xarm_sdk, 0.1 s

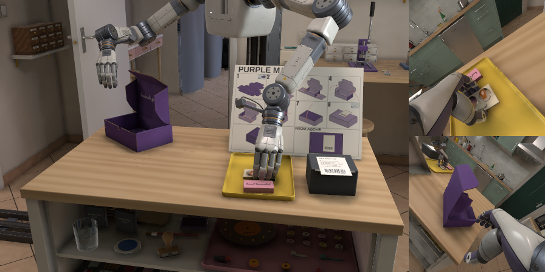R 568 -97 163, 1 18 -98, 47 87 17, 78, tips 15 0 124, 21 93 125, 4 93 125, -12 94 122, -28 95 107. L 435 610 20, 8 -7 -99, -72 -70 -1, 51, tips 16 -13 125, 21 -79 126, 4 -79 125, -13 -78 122, -28 -77 109. Base. Camera 1188 1451 541, -52 -78 -34, -83 56 -1
right.set_servo_cartesian([567.5, -97.4, 162.8, 170.4, -4.2, 152.3])
right.set_gripper_position(692)
right.move_thumb(14.7, 0.0, 124.3)
right.move_index(21.3, 93.1, 125.2)
right.move_middle(3.9, 93.1, 125.1)
right.move_ring(-12.2, 93.6, 121.5)
right.move_little(-27.6, 94.5, 107.2)
left.set_servo_cartesian([434.9, 609.7, 19.7, -179.5, -6.0, -45.9])
left.set_gripper_position(447)
left.move_thumb(15.9, -13.4, 124.8)
left.move_index(21.1, -78.8, 125.7)
left.move_middle(3.8, -79.0, 125.2)
left.move_ring(-12.8, -77.7, 121.8)
left.move_little(-27.5, -76.7, 109.3)
base.move(0.0, 0.0, 0.0)

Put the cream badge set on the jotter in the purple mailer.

right.set_servo_cartesian([567.7, -97.2, 162.7, 170.4, -4.2, 152.3])
right.set_gripper_position(696)
right.move_thumb(14.8, 0.1, 124.3)
right.move_index(20.5, 93.9, 125.4)
right.move_middle(3.9, 93.3, 125.1)
right.move_ring(-12.2, 93.8, 121.5)
right.move_little(-27.6, 94.7, 107.2)
left.set_servo_cartesian([434.4, 609.9, 21.2, -179.8, -6.0, -45.8])
left.set_gripper_position(313)
left.move_thumb(15.9, -29.4, 122.7)
left.move_index(21.1, -67.3, 124.1)
left.move_middle(3.8, -72.1, 124.2)
left.move_ring(-12.6, -73.9, 120.9)
left.move_little(-27.5, -73.7, 109.3)
base.move(-0.2, 0.2, 0.0)
